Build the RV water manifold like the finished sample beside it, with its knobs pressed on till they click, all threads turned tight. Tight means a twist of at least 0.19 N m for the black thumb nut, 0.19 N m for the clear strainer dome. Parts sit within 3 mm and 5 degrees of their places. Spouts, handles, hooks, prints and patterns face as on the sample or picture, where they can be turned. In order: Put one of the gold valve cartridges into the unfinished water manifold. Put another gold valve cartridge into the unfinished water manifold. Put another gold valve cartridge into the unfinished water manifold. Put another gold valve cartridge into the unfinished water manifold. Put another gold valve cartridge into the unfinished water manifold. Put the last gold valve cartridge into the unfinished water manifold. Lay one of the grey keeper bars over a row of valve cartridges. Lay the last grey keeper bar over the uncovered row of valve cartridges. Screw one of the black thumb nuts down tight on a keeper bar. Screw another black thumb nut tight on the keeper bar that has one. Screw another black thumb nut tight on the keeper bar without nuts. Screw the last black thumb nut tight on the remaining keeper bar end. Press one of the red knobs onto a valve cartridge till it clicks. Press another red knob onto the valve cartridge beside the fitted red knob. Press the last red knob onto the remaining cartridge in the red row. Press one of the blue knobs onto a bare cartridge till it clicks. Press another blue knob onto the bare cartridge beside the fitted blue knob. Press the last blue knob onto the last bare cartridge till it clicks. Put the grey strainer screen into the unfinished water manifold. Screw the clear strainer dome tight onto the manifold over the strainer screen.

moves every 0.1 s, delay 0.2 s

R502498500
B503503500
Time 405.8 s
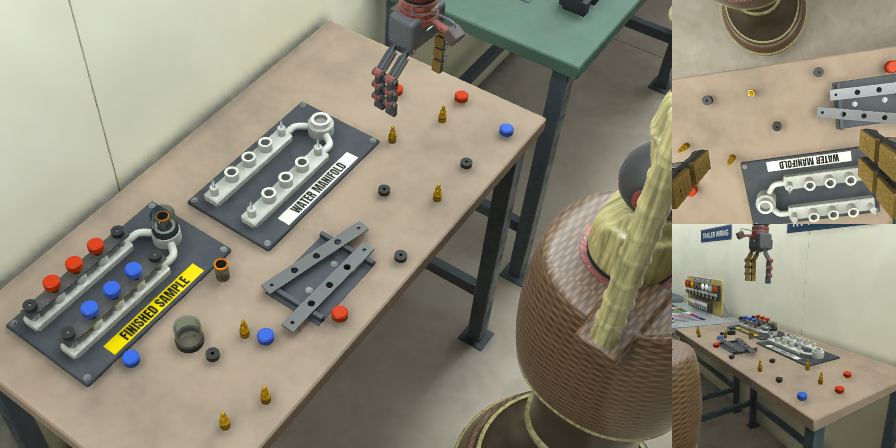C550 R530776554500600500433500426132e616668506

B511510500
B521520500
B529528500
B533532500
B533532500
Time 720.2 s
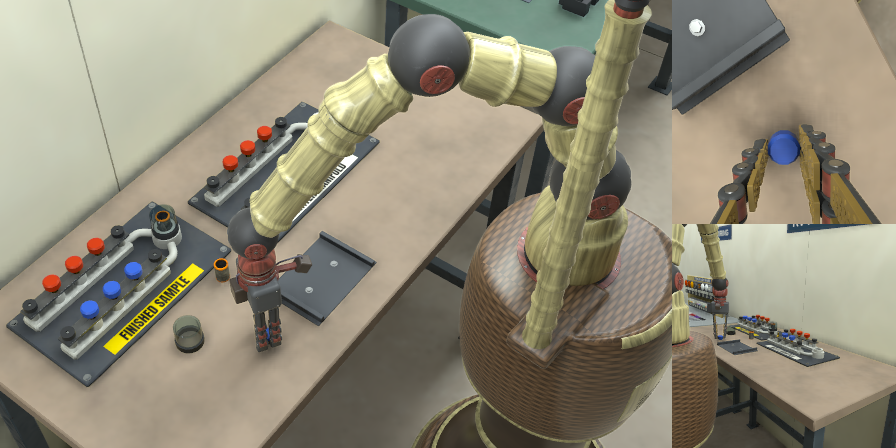C550 R463853477500600500539500408030e530702487

R501475525500499500500
R500476538500497500500
R500477546500496500500
R500480551500497500500
R500481552501497500500
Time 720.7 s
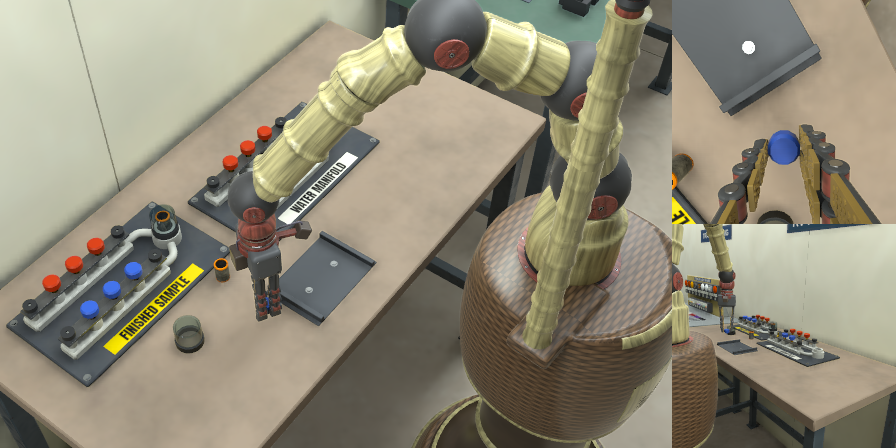C550 R463842489499600500541500409030e536696493

R500484553501496499500
R499485553501496500500
R500486554501496500500
R500487554501496500500
R500488554501497500500
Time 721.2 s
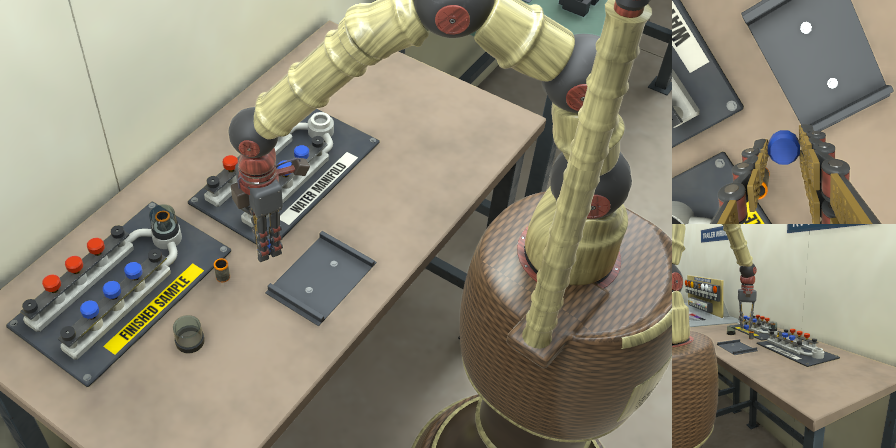C550 R463834517499600499547499412030e540693506

R500490554501497500500
R500492553501496500500
R500494551501496500500
R500496544501497500500
R500500534501498500500
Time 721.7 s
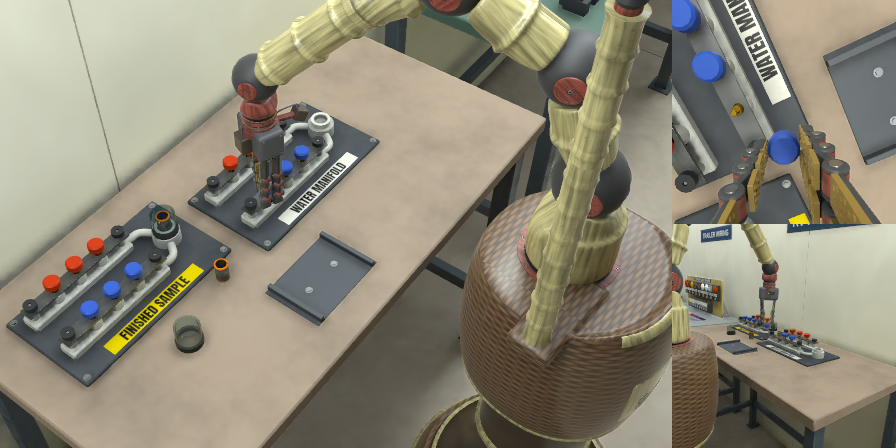C550 R462830546500600499553499415030e540693518

R501505520
R501507509501499501500
R501505502
hold
hold
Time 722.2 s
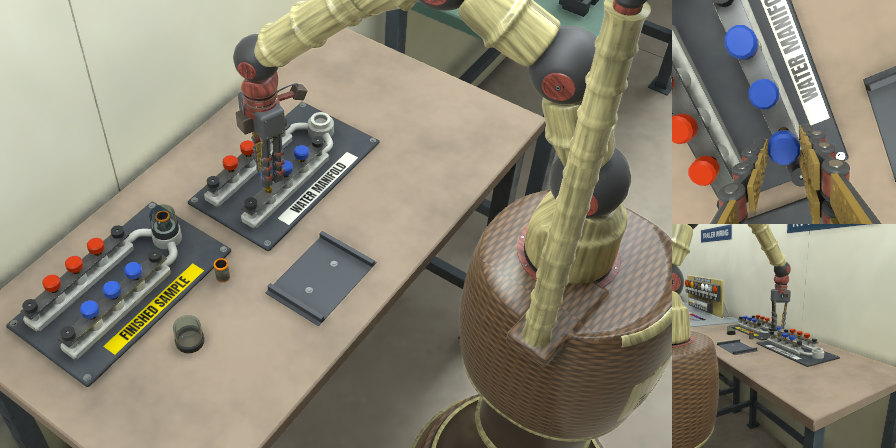C550 R462832559500600500555500417030e539696526

R502502500
R502506499
R501508499
R501508500
R502508500
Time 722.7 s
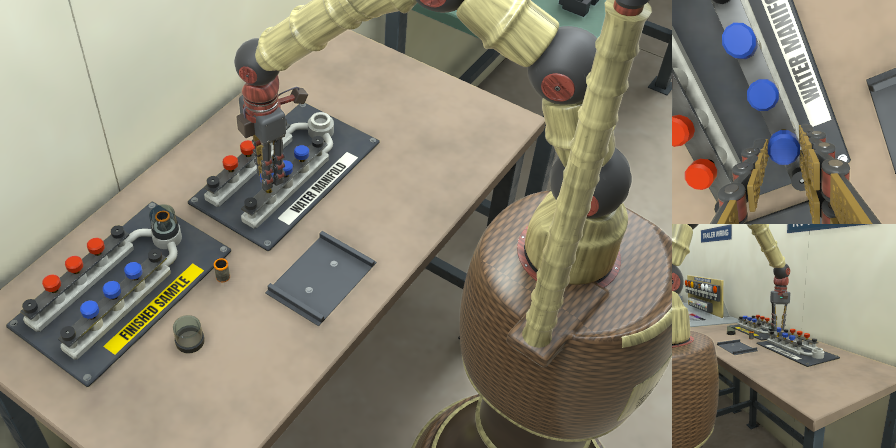C550 R462834559499600500555500417030e538697526

R502507500
R502503500
hold
hold
R502500500500500499510
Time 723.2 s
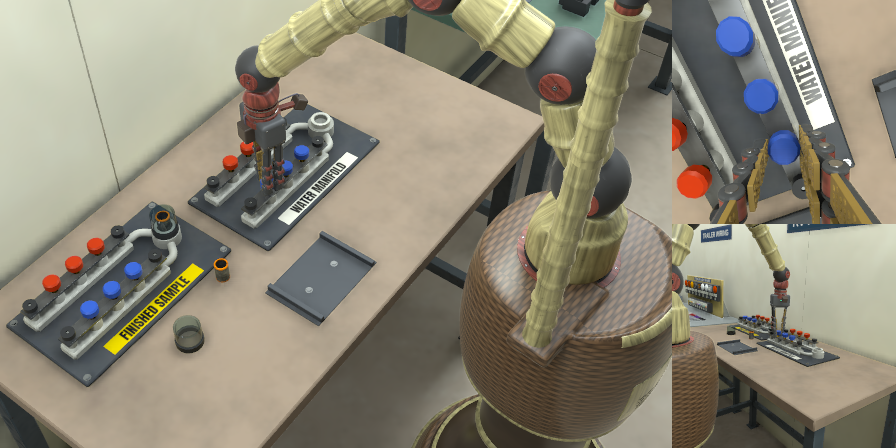C550 R462837559499600500555501417030e536699527

hold
hold
hold
hold
hold
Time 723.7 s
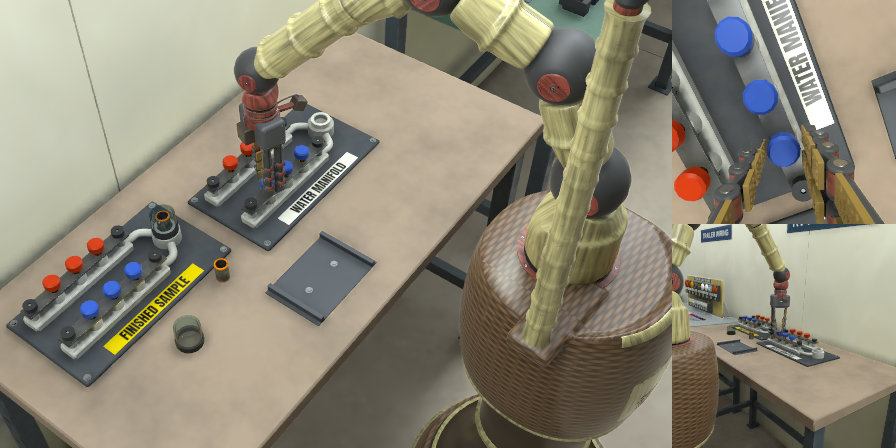C550 R462838559500600500555500417039e536699527

R501495500
R502491500
R502487501
R502487501
R502490500
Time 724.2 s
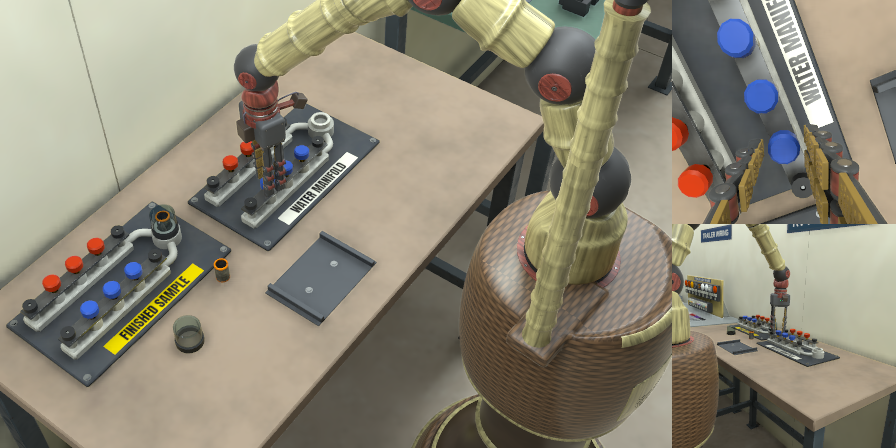C550 R462836559500600500555500417040e536698526

hold
hold
R501499500500500501472
hold
hold
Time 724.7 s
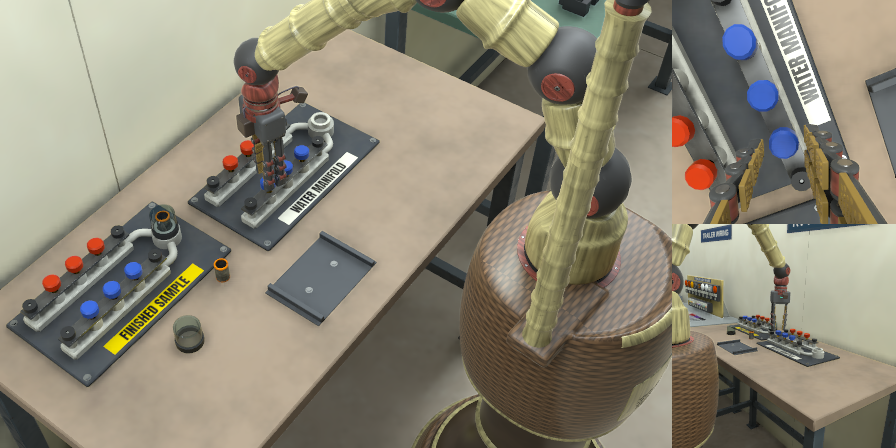C550 R462833559500600500555500417040e538697526

hold
hold
hold
hold
hold
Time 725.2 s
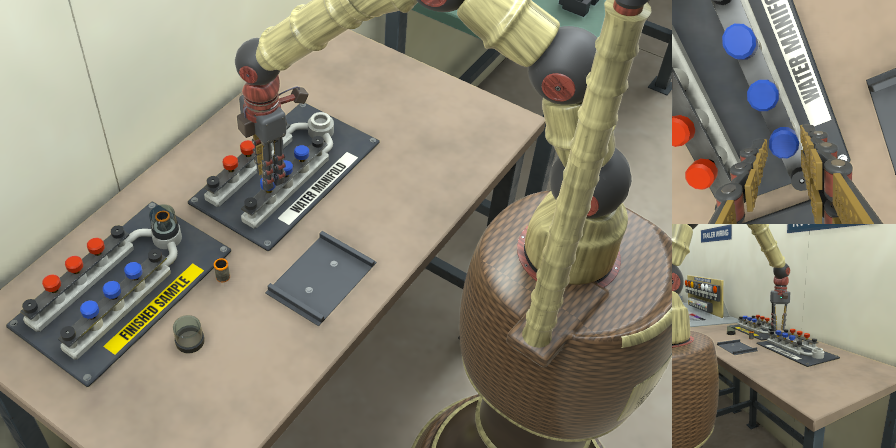C550 R462833559499600500555501417029e538697526

hold
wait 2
R501501500
R501504500
R502504500
hold
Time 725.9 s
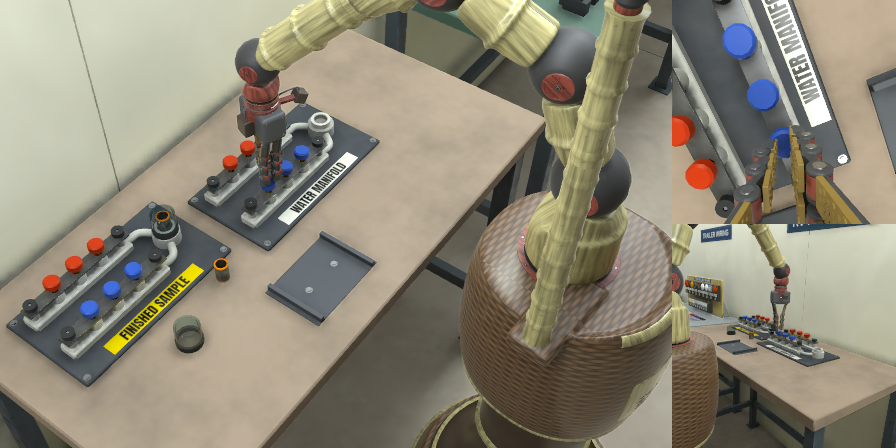C550 R462834559499600500555501417012e538697526

R502500500
hold
R502501500
R502504500
R503508500
R503512500
R503515499
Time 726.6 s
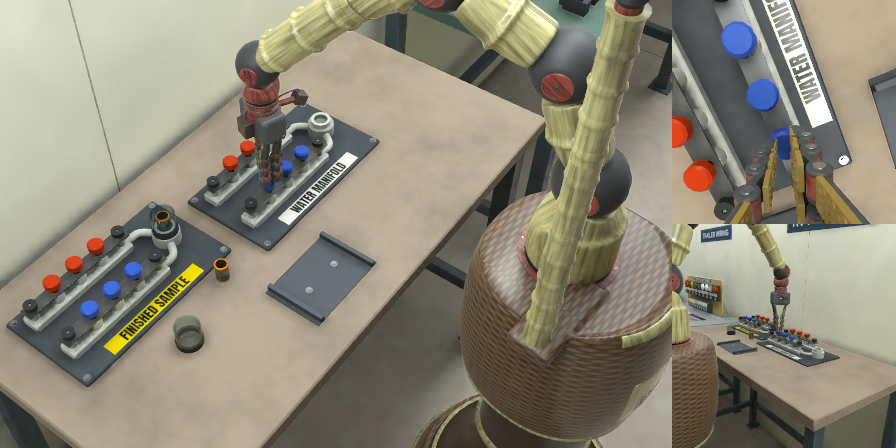C550 R462834559499600500555501417012e538697526

R503515500
hold
R503515500500500499500
hold
hold
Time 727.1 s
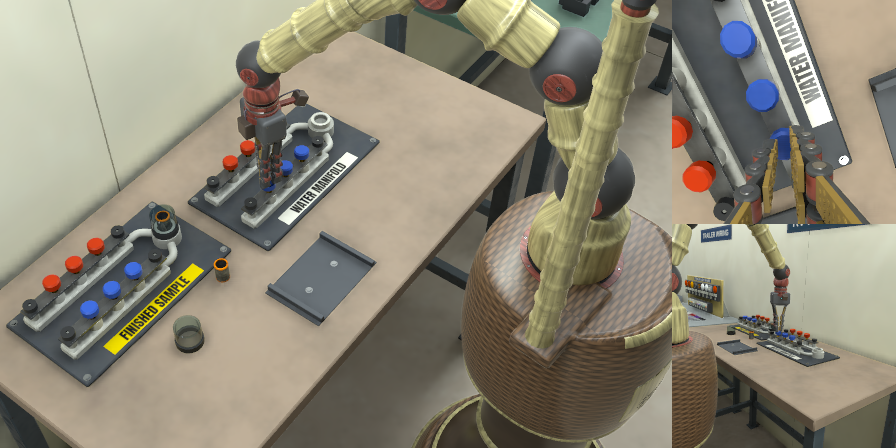C550 R462835559499600500555501417012e536698527

R503507500
R502499500
R502491499
R501484497500500501530
R498480487500498501500
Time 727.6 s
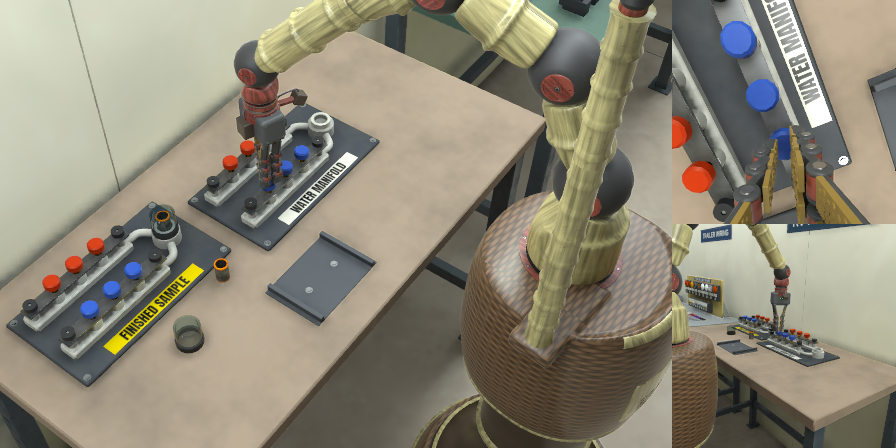C550 R462835559500600500555500417012e537698527

R494483476500496500500
R486491465501495500500
R480499457500494500500
R478506453500493500500
R479508453500492500500
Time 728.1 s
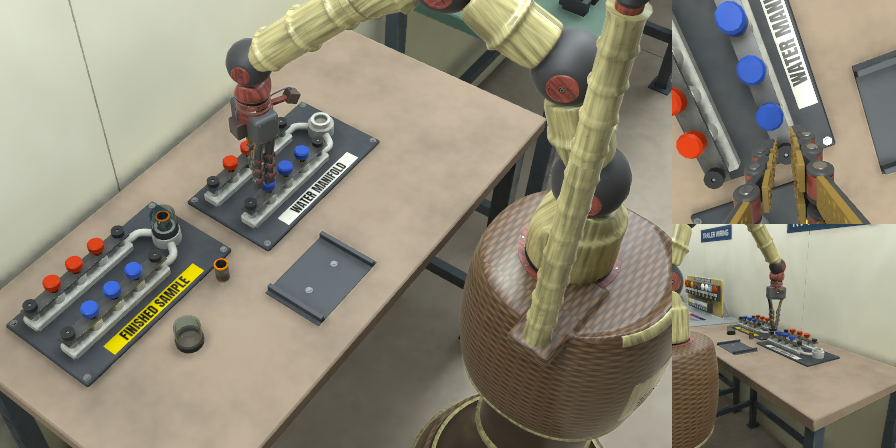C550 R458828550500600500559501419015e538695521

R480511454499492501500
R481512455499493501500
R483513460499494501500
R485513466499495500500
R490512476499496500500
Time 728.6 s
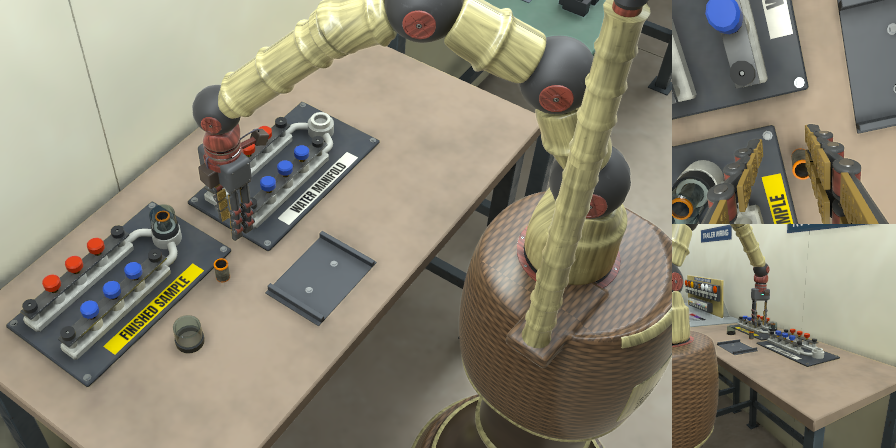C550 R446834525500600501569500428042e529700511

R495509486
R499504494500499501500
R501499499
hold
hold
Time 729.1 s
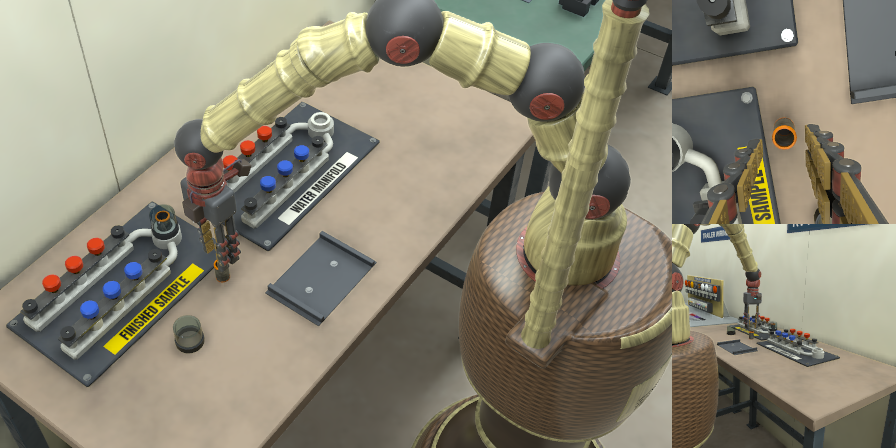C550 R440840514500600500574500432042e524705506

R502505501
R502511501
R502517501
R501517501500500501482
R502516500
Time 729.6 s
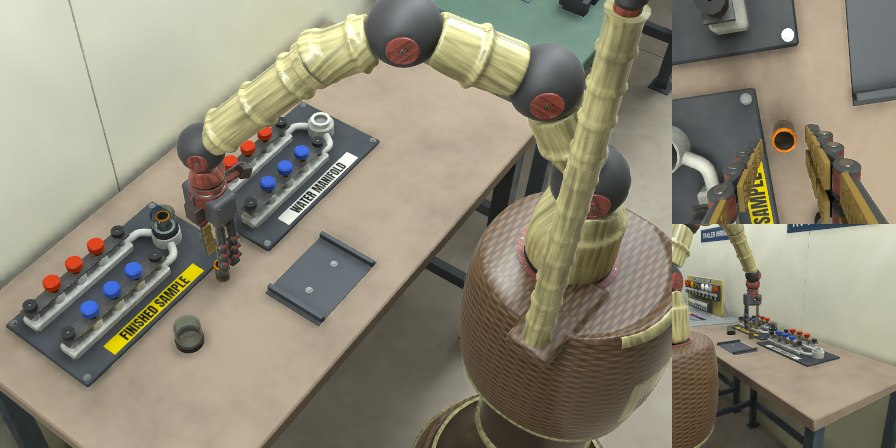C550 R441843514500600500574500432042e523706506

R502511500
hold
R502500500
hold
hold
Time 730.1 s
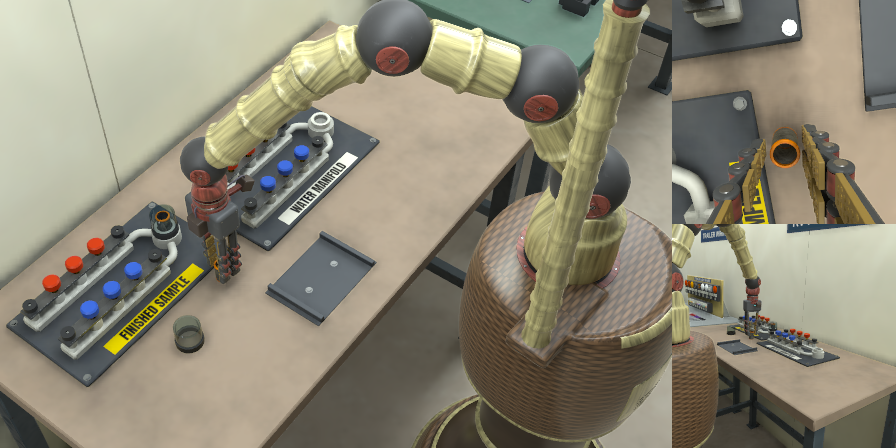C550 R441850514499600500574501432032e520710506

hold
R501498500500500500497
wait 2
R502491500
R502482501
R504471505
R507464511
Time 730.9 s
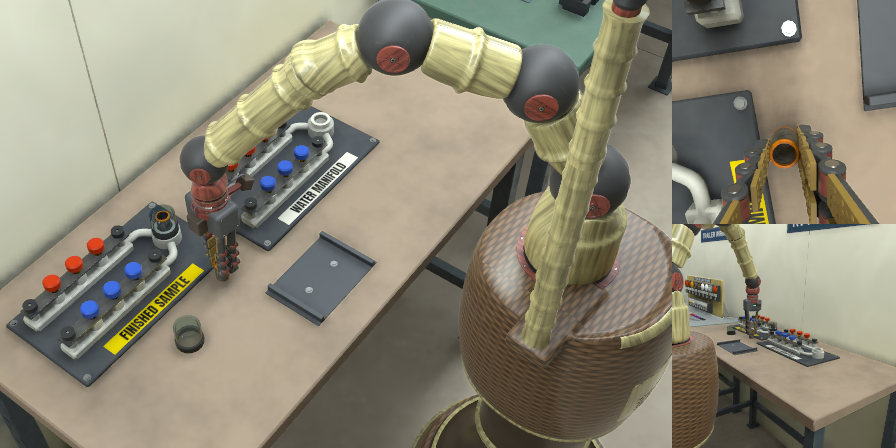C550 R441848514499600500574501432026e521709506

R512462522500499500500
R517465533500498499500
R520472542499497499500
R522478546
R523484547500498500500
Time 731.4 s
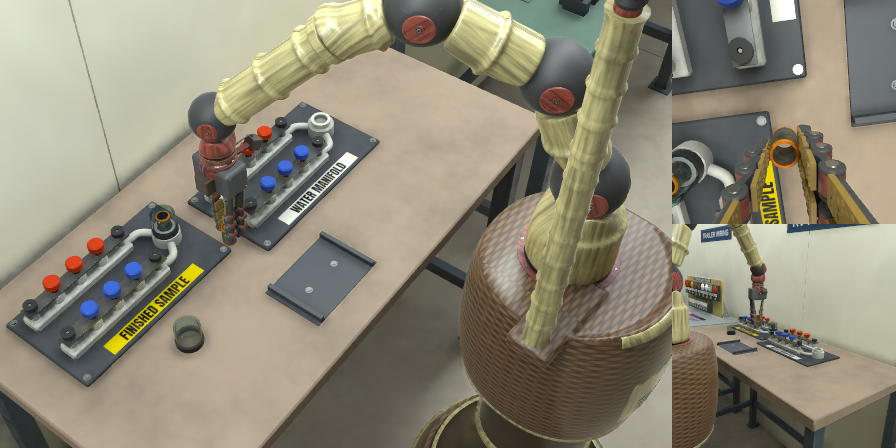C550 R446831525499600500575501434026e530699510

R523486547501497500500
R524490548501497500500
R524491549501497500500
R525494549501497499500
R524495549501497499500
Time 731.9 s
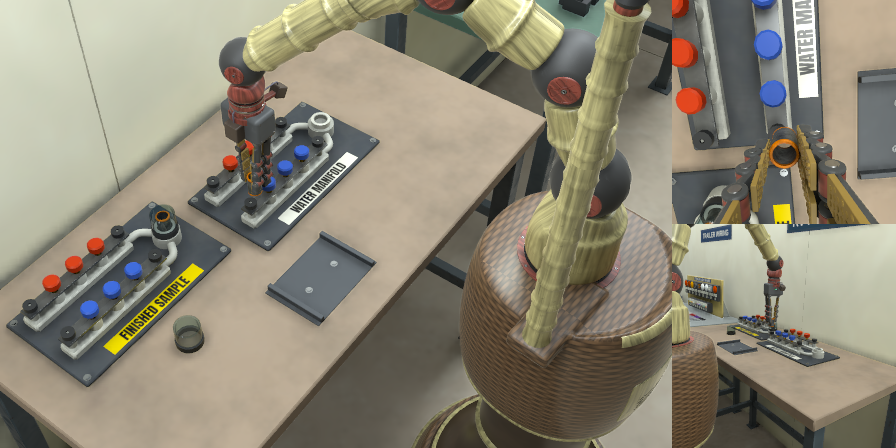C550 R458824550499600499578501437026e539693520

R524497549500497500500
R524499549500498500500
R524500549501498500500
R524502549501497500500
R524504549501497500500
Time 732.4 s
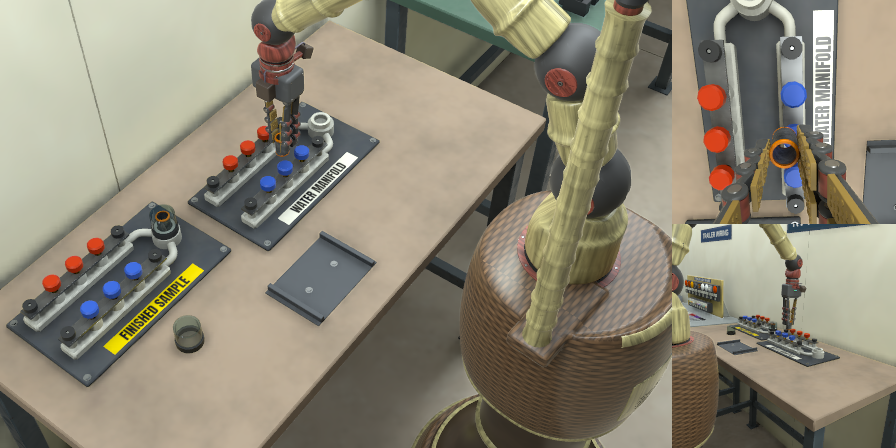C550 R470824576499600499581500441026e545693531

R523506549501497500500
R523508548501498500500
R523511546501498500500
R520514540501498500500
R516516532501498500500
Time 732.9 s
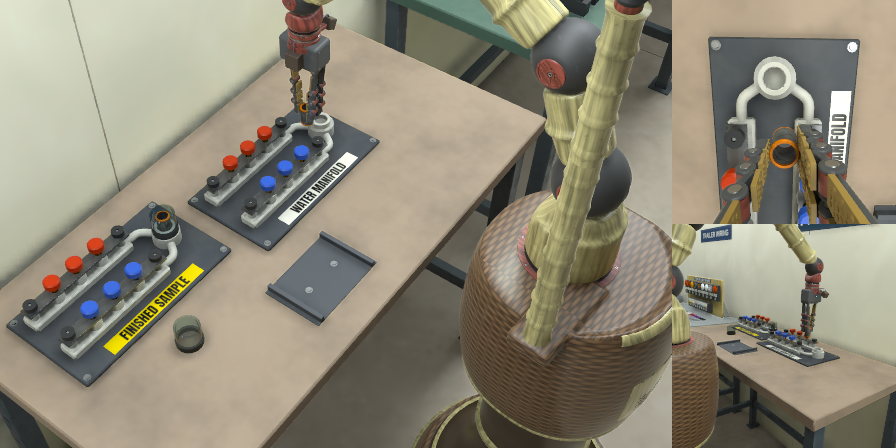C550 R482828602499600499584500445026e548696544

R510515520
R505513510
R502506503
hold
R501498499
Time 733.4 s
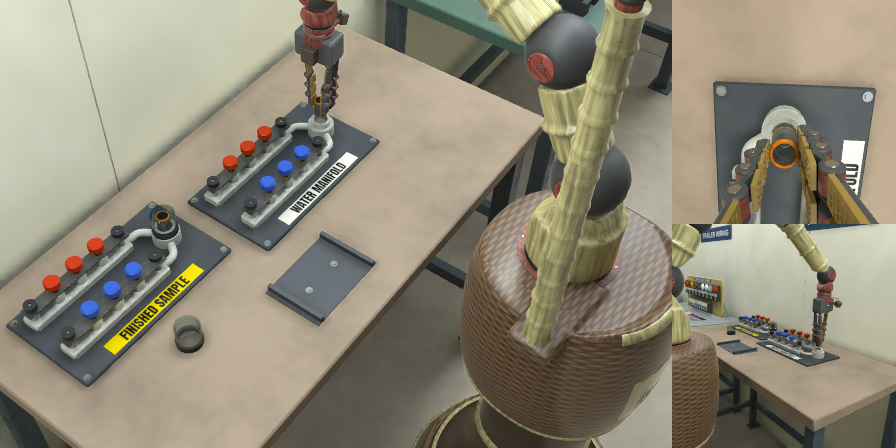C550 R488836615499600500585500447026e548703553

hold
hold
hold
R501501500
R501504500500501500500
R501506500500507500500
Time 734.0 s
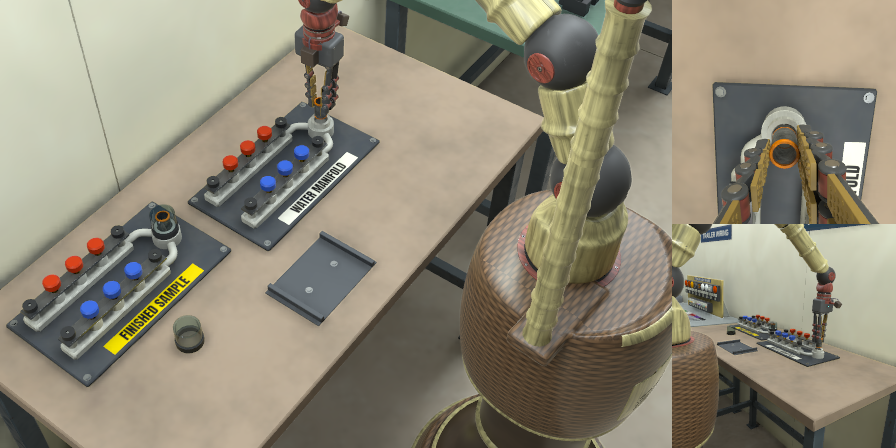C550 R488836615499600500585501447026e548703553

R501505500500515500500
R502505499500519500500
R502506499500519500500
R502508500500519500500
R501506501500518500500
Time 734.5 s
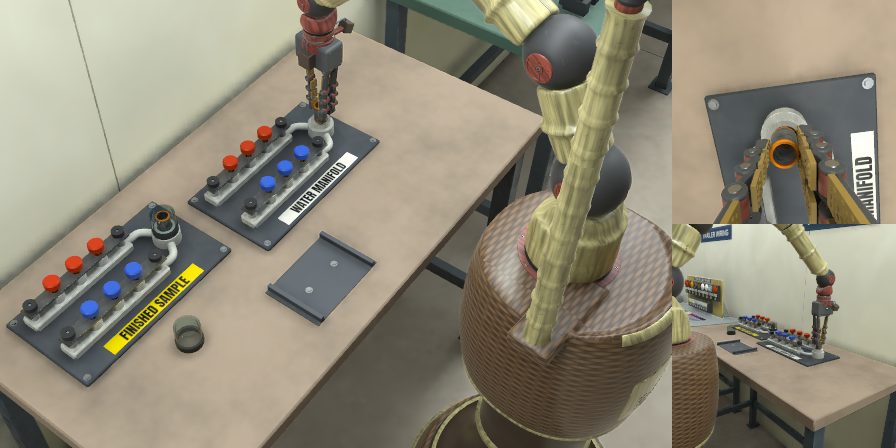C550 R488839614499600500572501431026e547704554

R501502500500511500500
hold
hold
R502500499500500500513
R502499499
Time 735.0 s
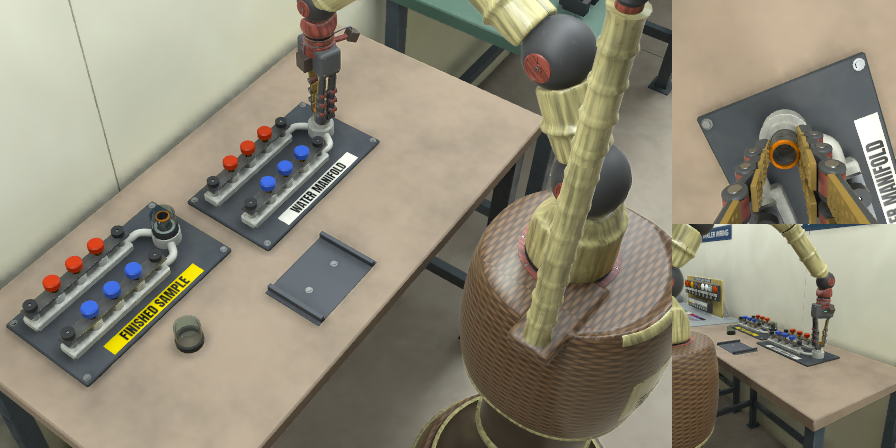C550 R488841615500600500557500418026e546706555

hold
hold
hold
R501498500
hold
hold
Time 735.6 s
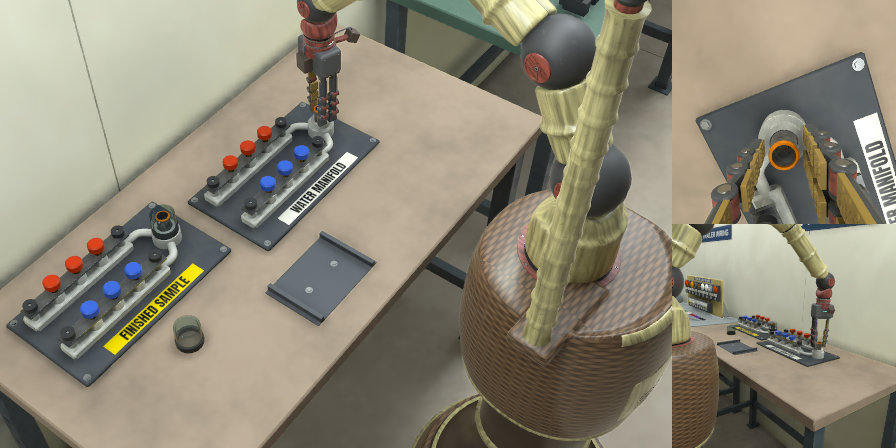C550 R488842614500600500557500418040e546706555

hold
R501490500
R501482499
R500477498
R500478493500499500527
R494481483
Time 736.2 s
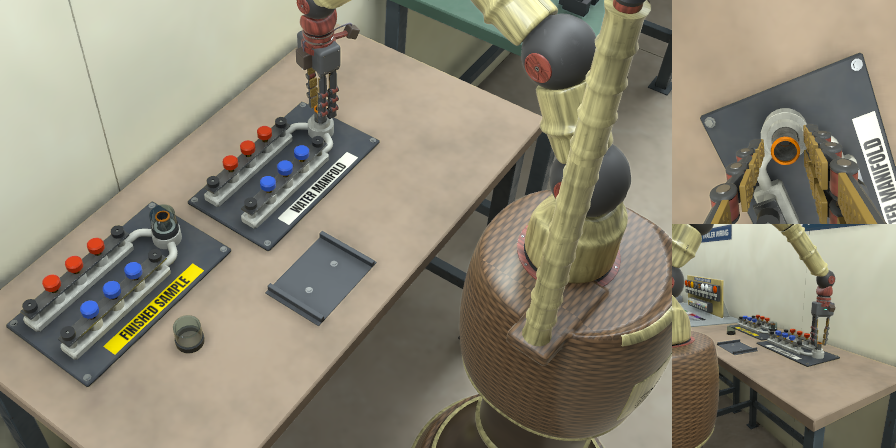C550 R488838615500600500557500418039e547704554

R489486471500498500500
R484490459500497500500
R481492452500496500500
R480493449499495500500
R480495449499495500500
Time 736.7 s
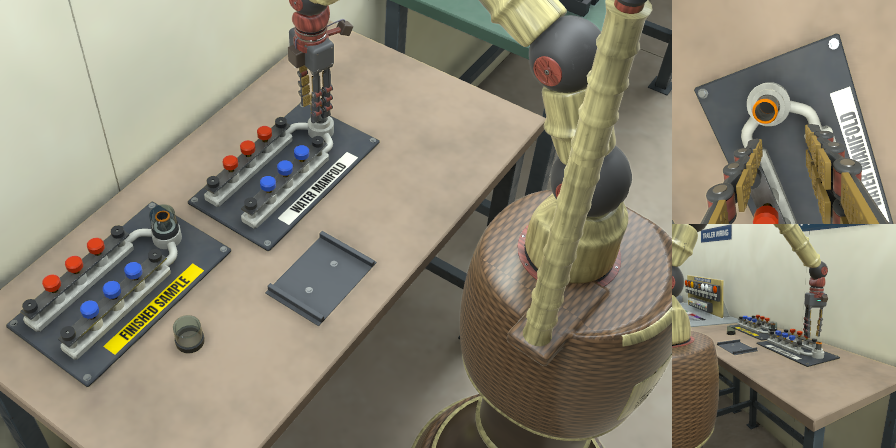C550 R483830603500600501559501419047e548698546

R480497449499496500500
R480497449499496500500
R480498448499496500500
R480499448499496501500
R480499449500495501500
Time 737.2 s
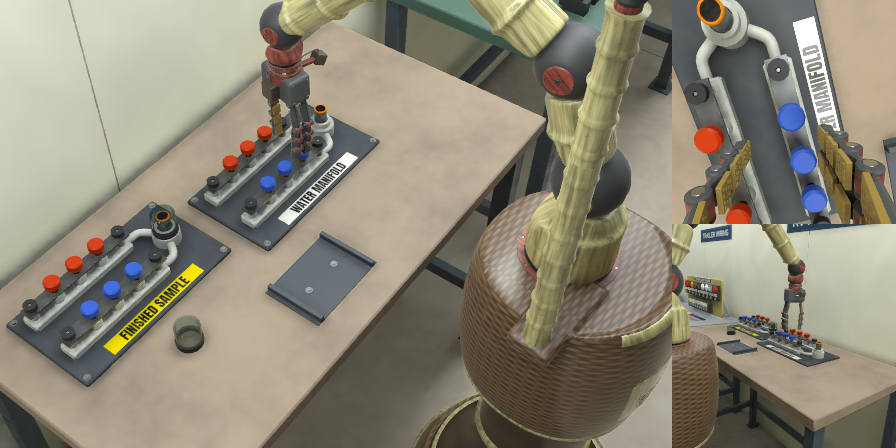C550 R471828576500600501565500424066e544695533

R480499449500495500500
R480500449499496500500
R480501449499496501500
R480501449499496501500
R480501449499495500500
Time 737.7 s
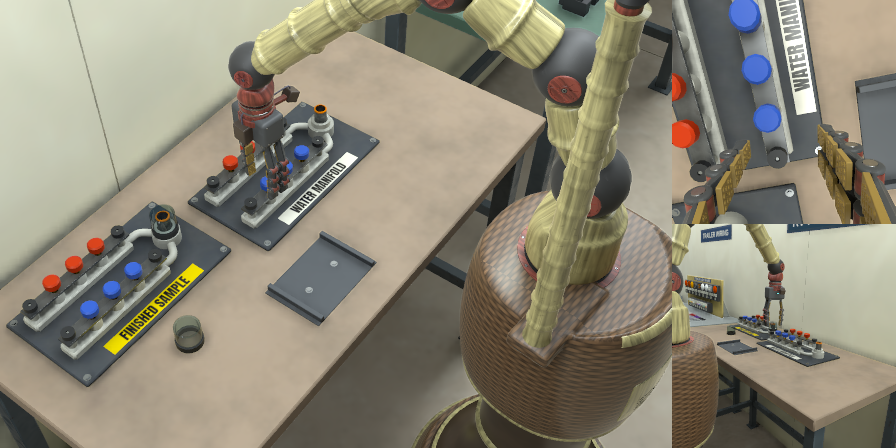C550 R460829549500600501571501430066e539694520

R479502449499495500500
R479503449499496501500
R480503450499496501500
R480503450499496501500
R480503449499496501500
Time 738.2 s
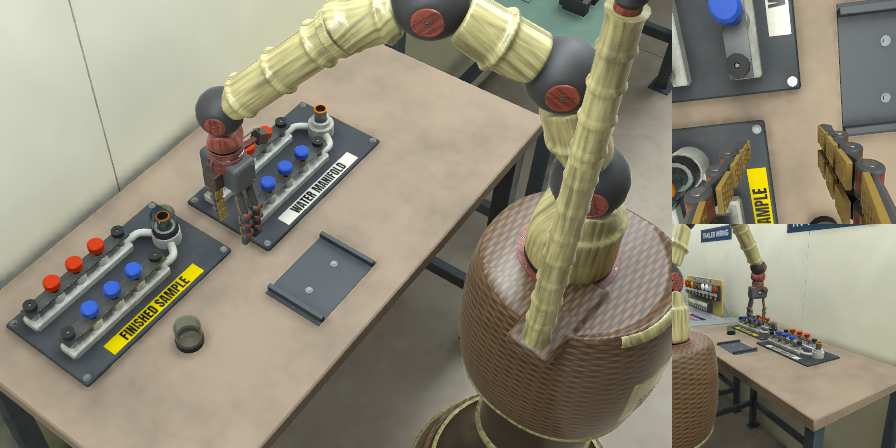C550 R448831521500600501577500436066e532697509

R480504449499495500500
R480506449500495500500
R480507451500496501500
R483508456499497501500
R486509463499497501500
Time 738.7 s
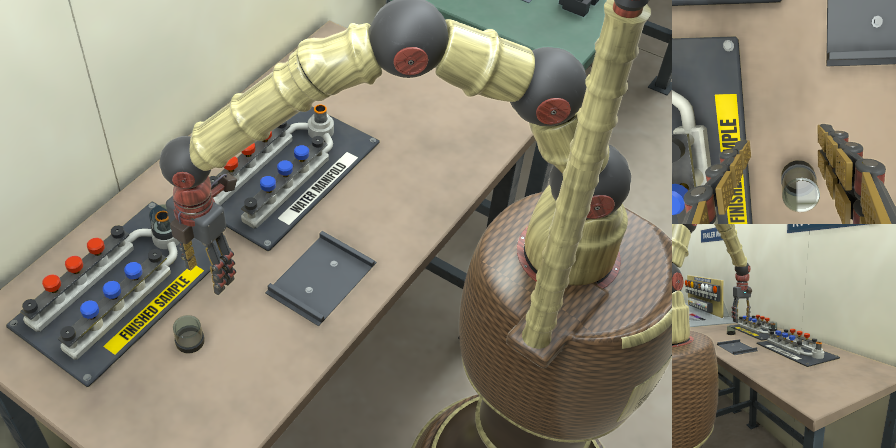C550 R436834494500600501582500442066e523704496

R491509475
R495508485499498501500
R498504494
hold
hold
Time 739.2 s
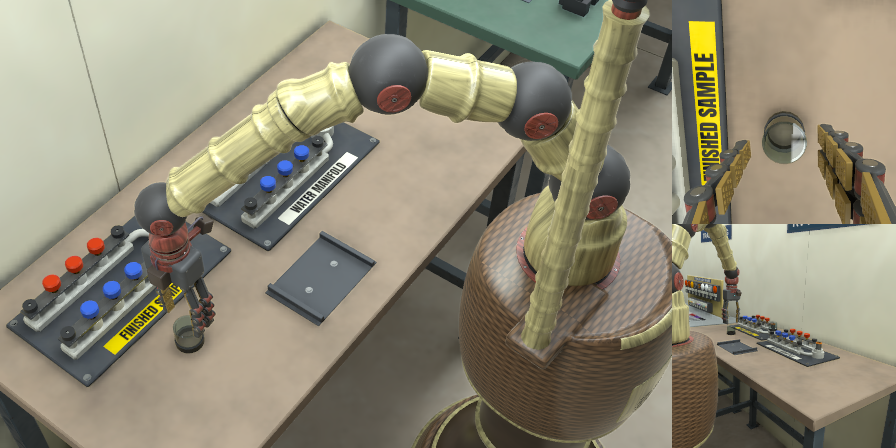C550 R429840477500600501584500446066e517711488

hold
hold
hold
R502504501
R502510501
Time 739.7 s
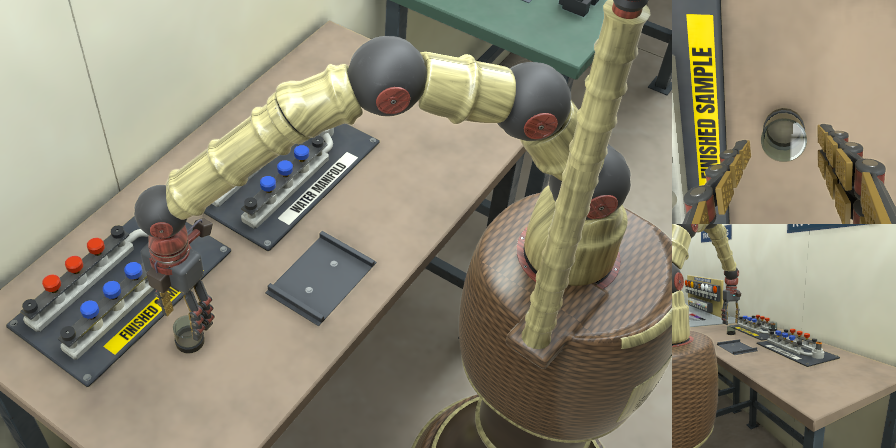C550 R429840477499600500584501446066e517712488

R502516501
R501518500500500500478
R501516500
R501511500
R502505500
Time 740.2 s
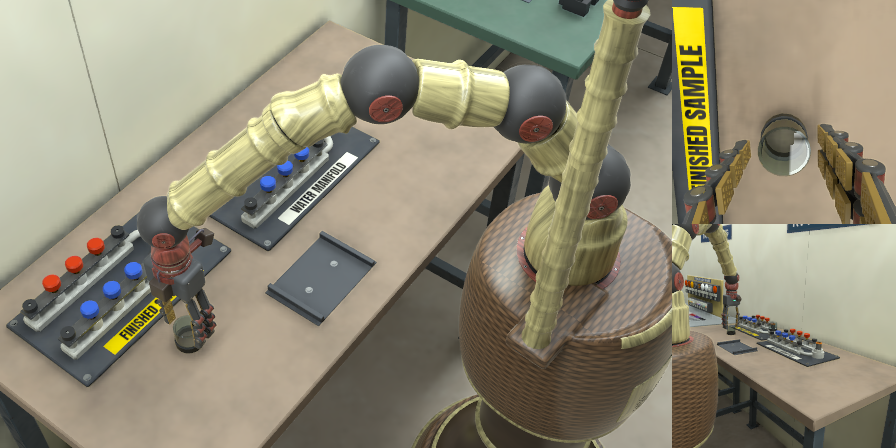C550 R429848477500600500584500446066e515715487

hold
hold
hold
hold
hold
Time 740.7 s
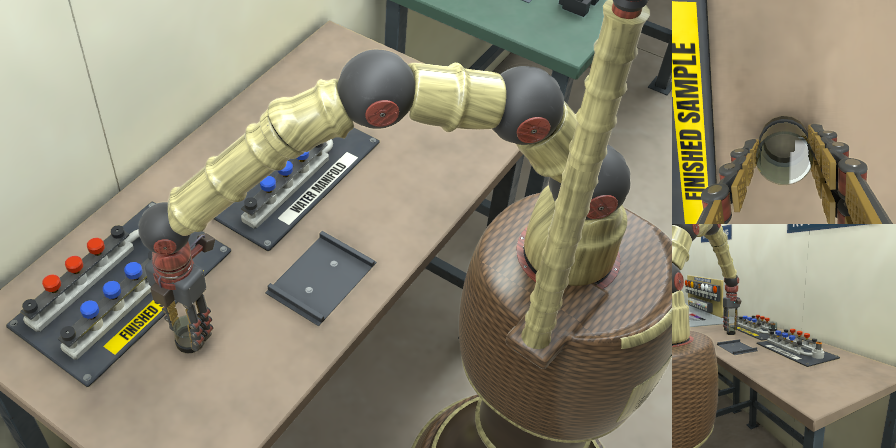C550 R429851477500600500584500446048e514717487

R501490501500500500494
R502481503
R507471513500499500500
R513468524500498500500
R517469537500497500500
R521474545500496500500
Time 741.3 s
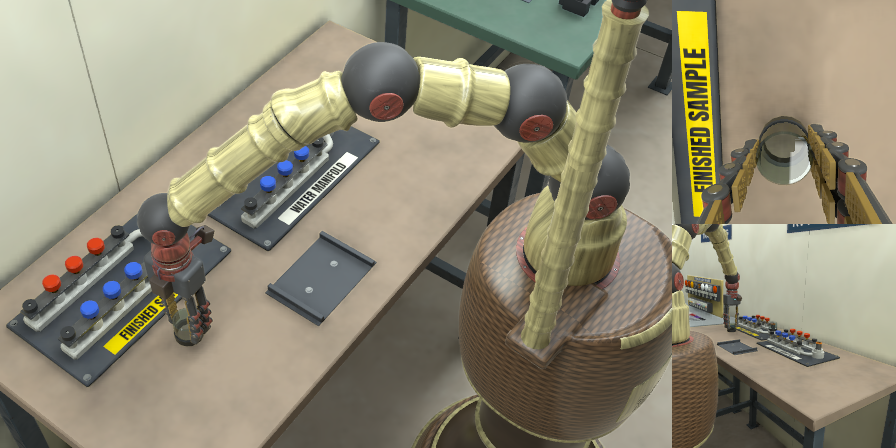C550 R429845479500600500585500447048e516713489

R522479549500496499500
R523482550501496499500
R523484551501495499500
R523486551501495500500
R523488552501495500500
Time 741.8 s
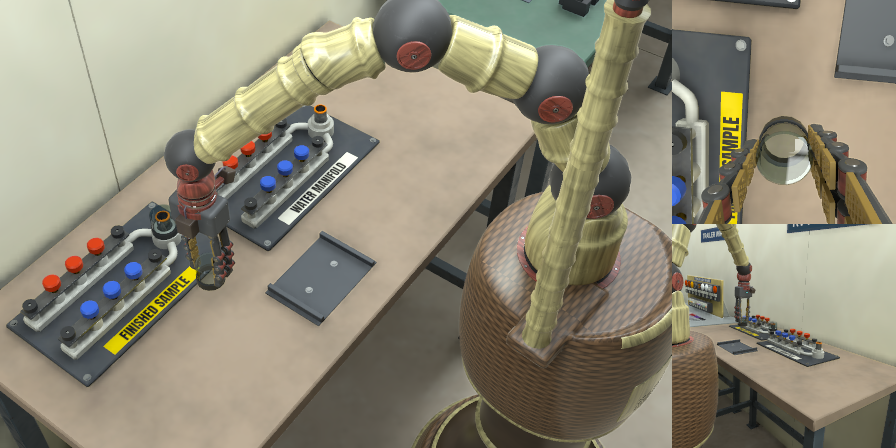C550 R439832502499600499588500453049e527701500

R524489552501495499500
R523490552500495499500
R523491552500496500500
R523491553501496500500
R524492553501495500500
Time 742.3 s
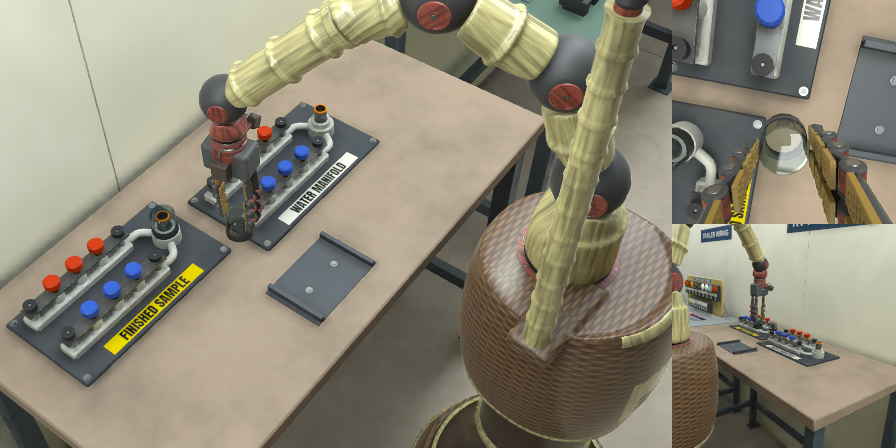C550 R451827529500600499592500461048e536695512

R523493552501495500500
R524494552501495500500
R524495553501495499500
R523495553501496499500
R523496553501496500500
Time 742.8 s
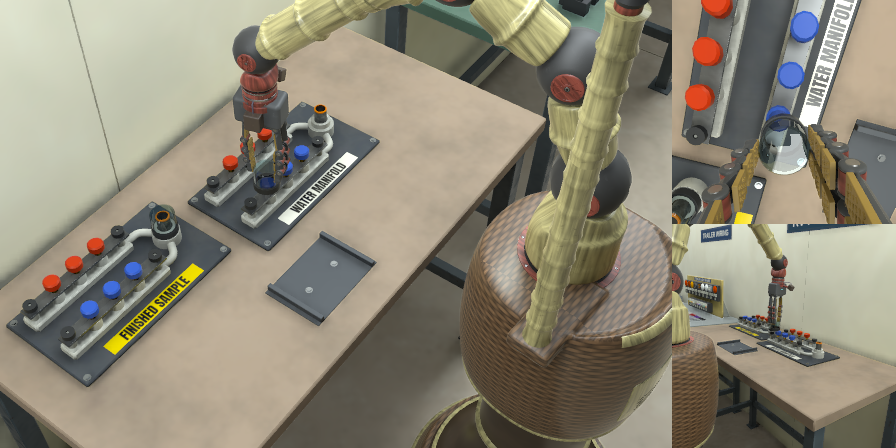C550 R463824557499600499595501469048e543692524

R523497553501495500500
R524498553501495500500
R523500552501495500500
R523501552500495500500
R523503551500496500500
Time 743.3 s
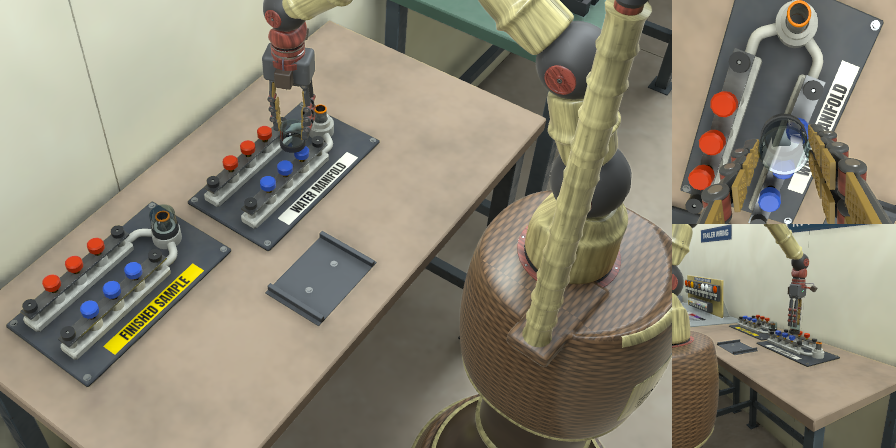C550 R475823585500600500597500478048e548693536

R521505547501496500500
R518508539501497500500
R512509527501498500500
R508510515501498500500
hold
